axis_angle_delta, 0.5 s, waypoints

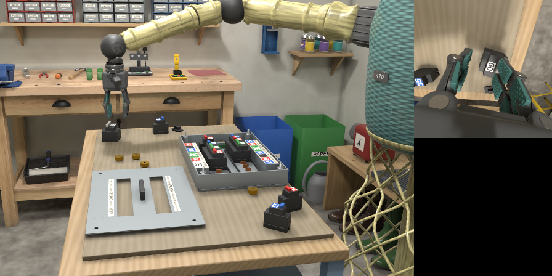R 870 -549 121, -1 1 -100, 94 -33 -1, 48. Base. Camera 1054 1020 528, -30 -90 -31, -95 31 2

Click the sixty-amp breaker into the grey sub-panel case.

position: 2.3 -2.0 -1.3; rotation: -0.27 -0.34 -0.90 1.2; gripper: 4.8
base: 0.0 0.0 0.0
